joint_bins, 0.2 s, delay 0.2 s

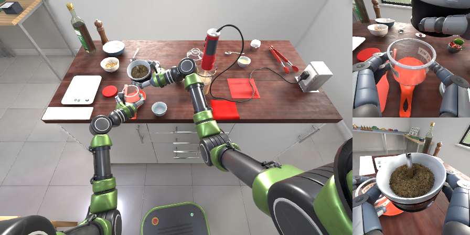R joints -8 32 82 70 -91 23, 720 67 176, 62 75 -23, 78 -58 23, 98, tips 0 -57 145, 12 59 146, -12 58 146. L joints 1 1 111 61 -62 45, 659 124 98, 94 -16 -29, -17 -99 0, 68, tips 0 42 145, 12 -43 146, -12 -43 147. Torso joints 633. Base. Head -9 56. Camera 106 -10 696, 55 -8 -83, -15 -99 0

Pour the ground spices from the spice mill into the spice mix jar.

128 128 127 128 128 128 168 128 128 128 128 128 128 128 128 128 128 128 128 128 128 128 107 128 128 128 128 128 128 128 128 128 128 128 128 128 128 128
